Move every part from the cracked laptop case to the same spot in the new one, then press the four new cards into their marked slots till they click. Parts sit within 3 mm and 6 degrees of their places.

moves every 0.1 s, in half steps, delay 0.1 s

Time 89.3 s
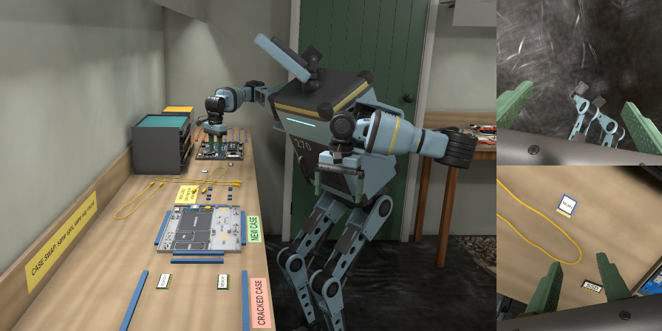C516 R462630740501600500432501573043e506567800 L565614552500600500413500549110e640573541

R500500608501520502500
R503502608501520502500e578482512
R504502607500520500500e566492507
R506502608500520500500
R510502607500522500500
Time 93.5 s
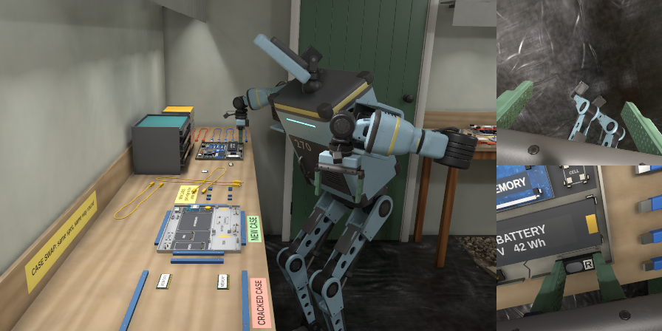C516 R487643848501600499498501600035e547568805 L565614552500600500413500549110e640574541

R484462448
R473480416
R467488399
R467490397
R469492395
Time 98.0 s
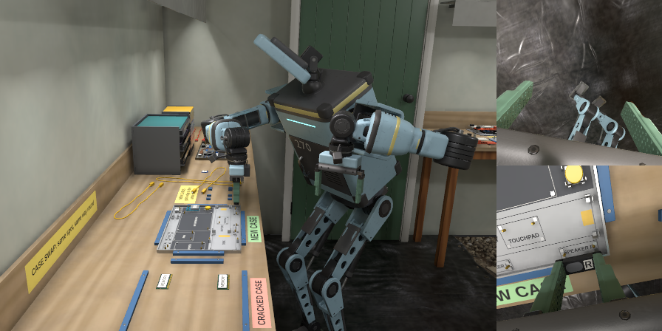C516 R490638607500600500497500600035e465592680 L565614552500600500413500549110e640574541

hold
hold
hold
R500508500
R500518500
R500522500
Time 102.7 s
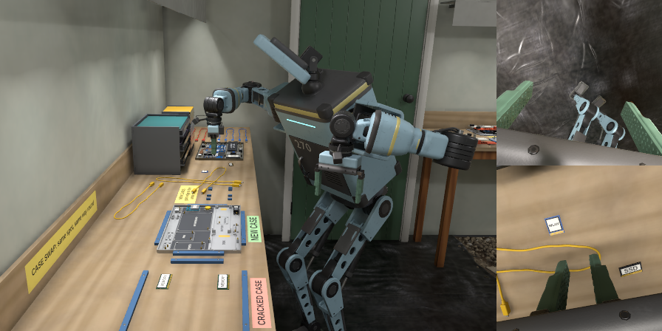C516 R460630736501600499497501600026e504568800 L565614552500600500413500549110e640574541

R475504606e557482514
R476502607503500500500e545488509
R476502605e538490507
R476504605e527490504
R478504603e521496503
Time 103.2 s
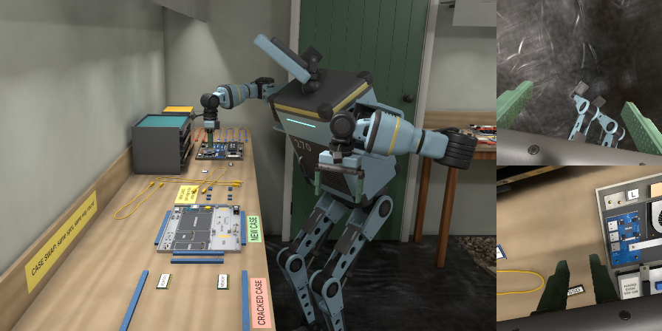C516 R453630766500600500498500600026e519563804 L565614552500600500413500549110e640574541

R477504606e513502502
R476506605e504504502
R476506605e494502500
R476508605e489508499
R475508603
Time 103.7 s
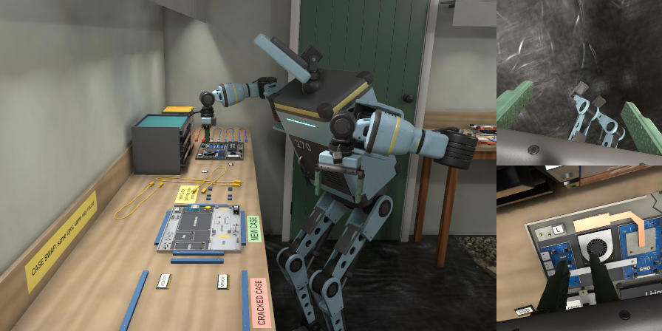C516 R446632795501600499498501600026e521563804 L565614552500600500413500549110e640574541

R476508602
R478508603
R476508602502502499500
R479514586
R483524567
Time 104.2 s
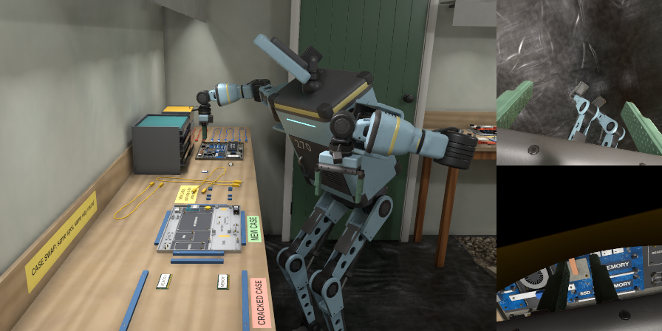C516 R440634823501600499498501600026e513567803 L565614552500600500413500549110e640574541

R488526544
R493524519
R498518504
hold
hold
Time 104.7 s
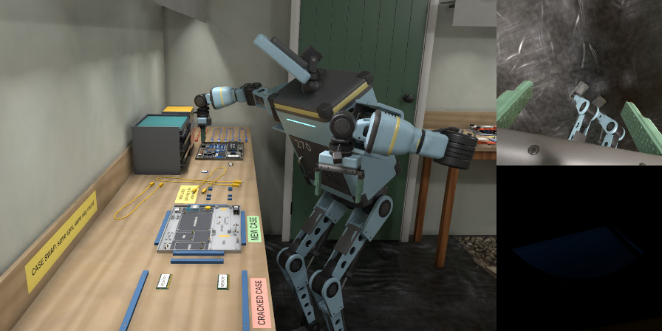C516 R437640834501600499499501600026e505571800 L565614552500600500413500549110e640574541

hold
R498512501
R498522501
R499524498
R500520500
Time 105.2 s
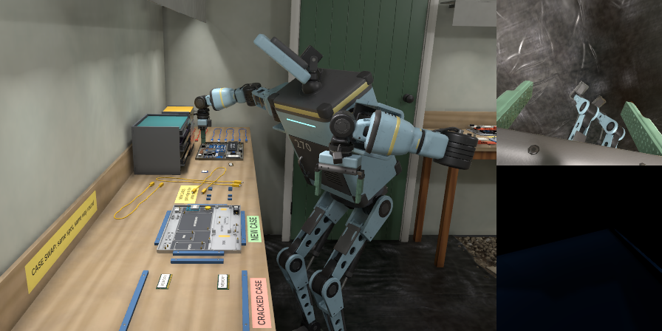C516 R437642834501600500498500600026e504571800 L565614552500600500413500549110e640574541

R500518500
R500514500
R500508500
hold
hold
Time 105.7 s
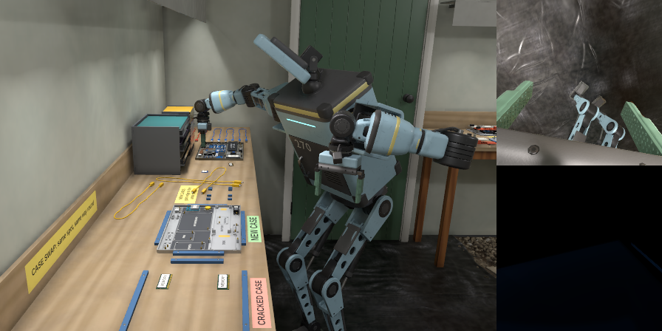C516 R437647834501600499499501600026e503572800 L565614552500600500413500549110e640574541

R500500500500500500487
hold
hold
hold
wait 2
R500488500
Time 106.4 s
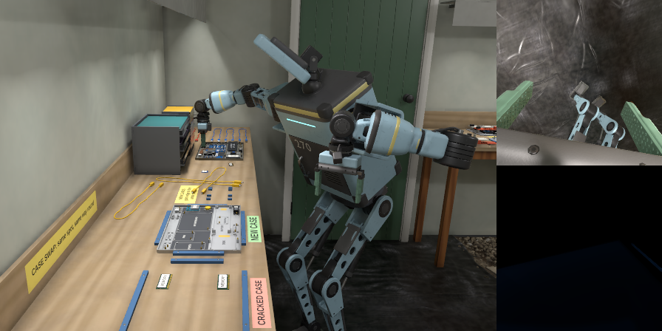C516 R437647834501600499499501600017e503572800 L565614552500600500413500549110e640574541

R500474500
R502458496
R504450483
R509460453e544484512
R515476419e553486516
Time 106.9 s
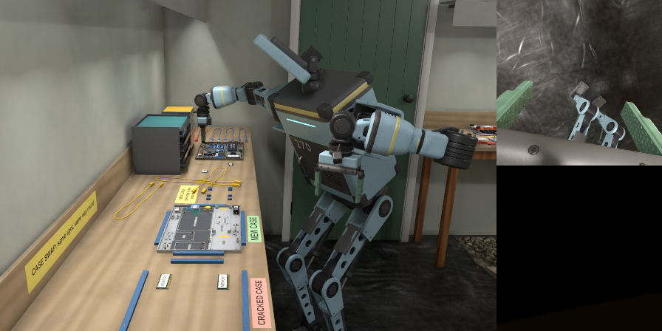C516 R438637831501600500499500600017e506569801 L565614552500600500413500549110e640574541

R518484401
R520488394498498501500
R518490392
R518490392
R516490392
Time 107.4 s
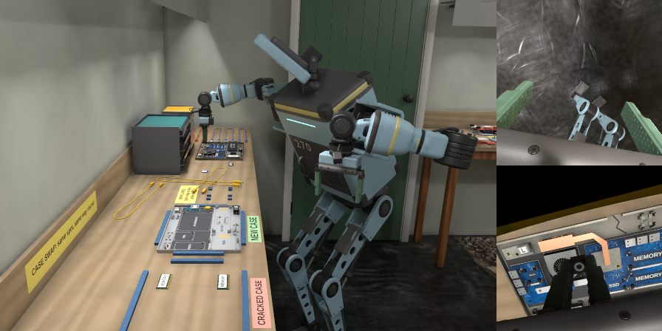C516 R443633803500600500498500600017e518565804 L565614552500600500413500549110e640574541

R516492392e503498500
R516492392e494506500
R513492392
R510494392
R512496390
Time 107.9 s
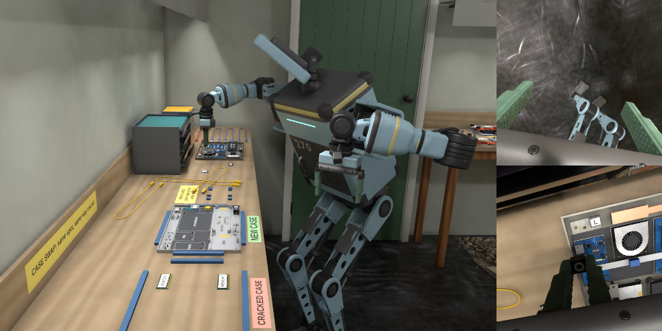C516 R447631774500600500498500600017e518564804 L565614552500600500413500549110e640574541

R511496393
R510494392e451518489
R507494391e442524484
R507496391e434526478
R507498391e423530468
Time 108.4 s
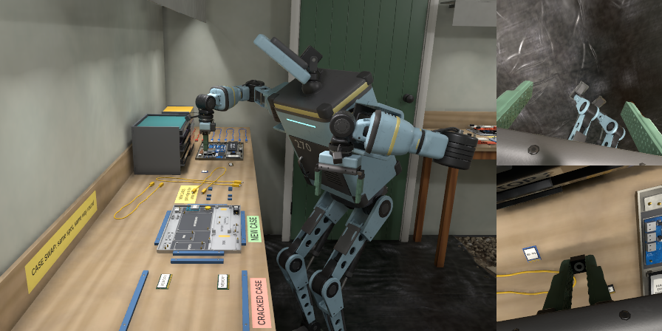C516 R450629744500600500498500600017e505567800 L565614552500600500413500549110e640574541

R504498391e419532461
R504498391
R504500391
R503500392
R500500392
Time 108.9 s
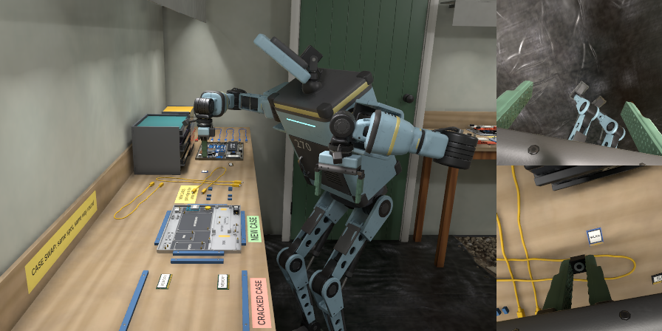C516 R452629715500600501498499600017e483576788 L565614552500600500413500549110e640574541

R500500392
R499500391e431524409
R499502391
R497502392498498501500
R497504392
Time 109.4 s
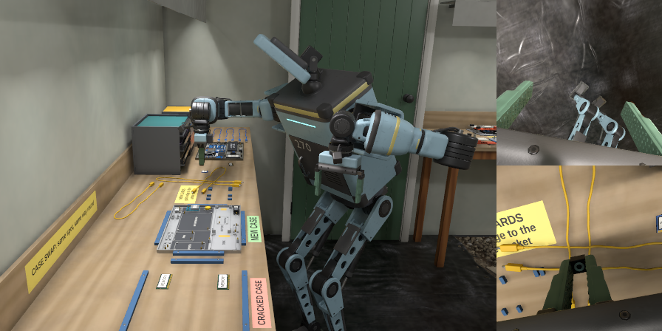C516 R452629685500600501497499600017e463585763 L565614552500600500413500549110e640574541

R496504393
R493504393500500500500
R493504393
R493506393e487500395
R491506394e494496397
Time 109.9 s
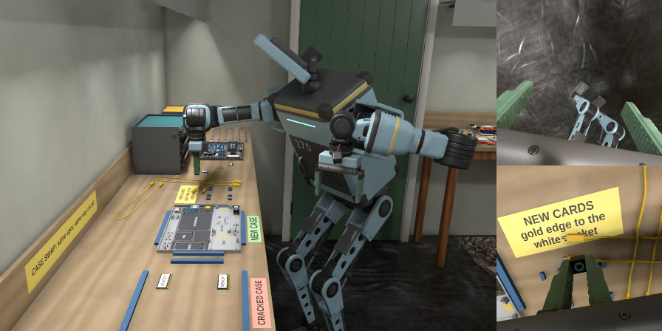C516 R450630655500600501497499600017e453589733 L565614552500600500413500549110e640574541

R490508393e501498397
R487508393e508498396
R487508395e515496398
R487508398498498501500e522492400
R490516417
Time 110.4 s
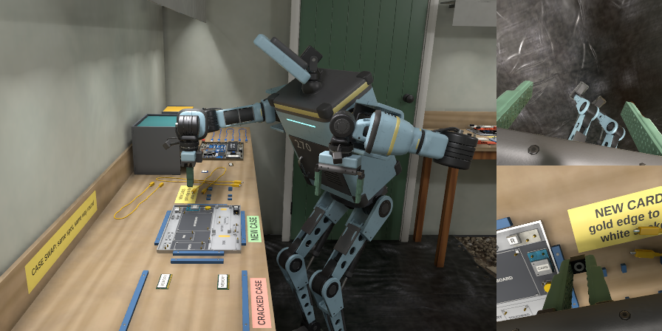C516 R447632626500600501497499600017e455588704 L565614552500600500413500549110e640574541

R491524440
R493528467
R497524487
R499514498
hold
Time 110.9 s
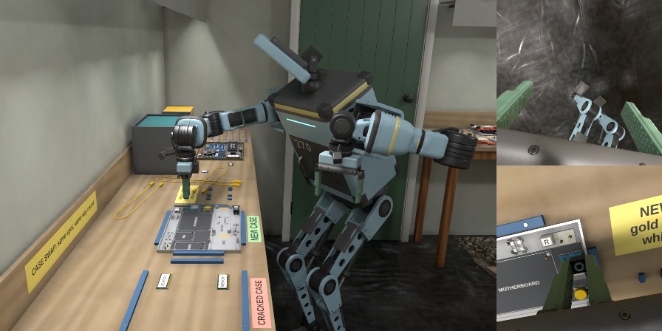C516 R446638614500600501496499600017e460589690 L565614552500600500413500549110e640574541

hold
hold
B505504500
B513512500
B521520500
B527526499
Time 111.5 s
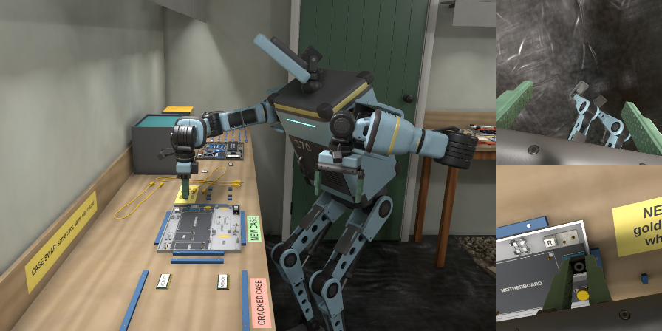C516 R445638612500600500496500600017e459589687 L564614550500600500413500549110e639574538

B529527499
B526525500
B520520500
B512511500
hold
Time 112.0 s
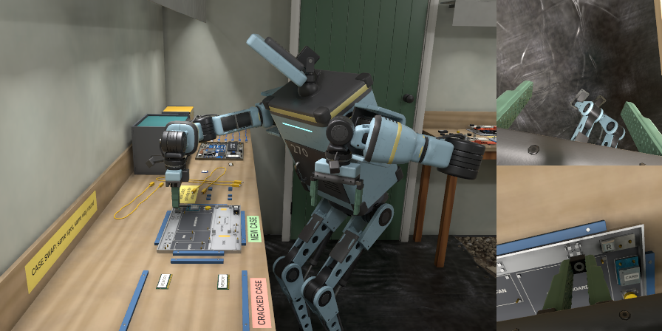C516 R440638592500600501496499600017e454589668 L559614530500600500413500550110e634574519

hold
hold
hold
hold
hold
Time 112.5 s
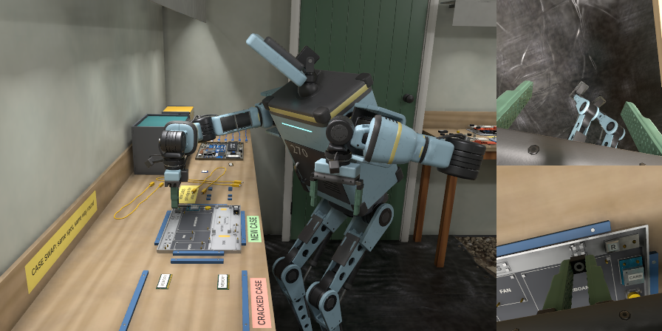C516 R440638592500600500496500600017e454589667 L559614529500600500413500550110e633574519

hold
R500512500
R500524500
R498528501
R500522503
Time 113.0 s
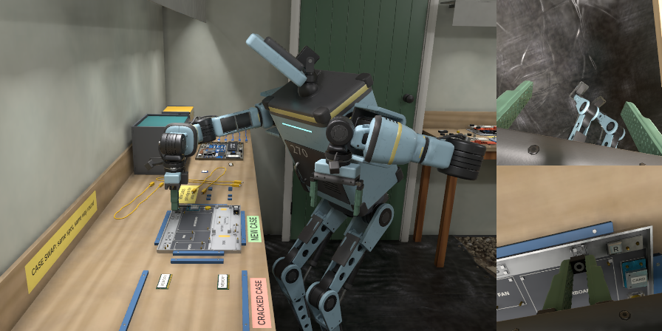C516 R440641592500600500496500600017e454591667 L559614529500600500413500550110e633574518

R500520503
R500516500
R499514498
R500512500
hold
